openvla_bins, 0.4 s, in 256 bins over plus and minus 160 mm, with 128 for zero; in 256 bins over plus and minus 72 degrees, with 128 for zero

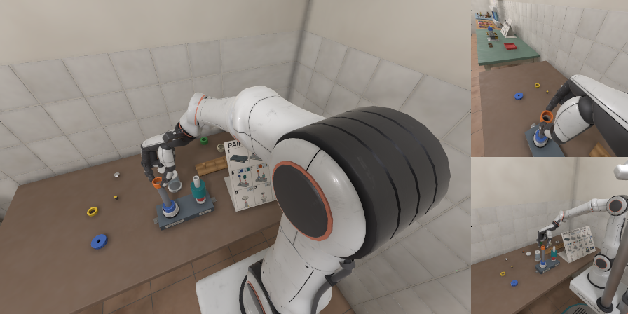R -259 74 633, -19 90 38, -89 -33 33, 16, tips 22 39 176, 22 90 177, 10 64 89, -14 60 80, -31 60 72. Base. Camera 737, 0 -70 -71

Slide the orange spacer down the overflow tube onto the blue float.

128 134 134 128 128 128 2 128 128 128 128 128 128 128 128 128 128 128 128 128 128 128 128 128 128
